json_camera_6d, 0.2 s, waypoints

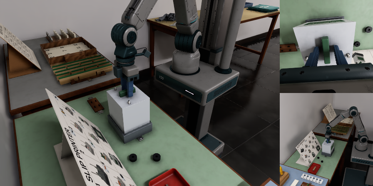R -50 -7 774, 1 84 54, 53 45 -72, 38. Base. Camera 610, -2 -83 -55
{"arm": {"position": [-0.050, -0.007, 0.774], "rotation": [0.849, -0.293, 0.440, 0.528, 0.454, -0.717], "gripper": 0.038}, "base": [0.000, 0.000, 0.000]}

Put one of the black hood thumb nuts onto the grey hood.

{"arm": {"position": [-0.050, -0.021, 0.764], "rotation": [0.840, -0.301, 0.453, 0.543, 0.448, -0.710], "gripper": 0.038}, "base": [0.000, 0.000, 0.000]}
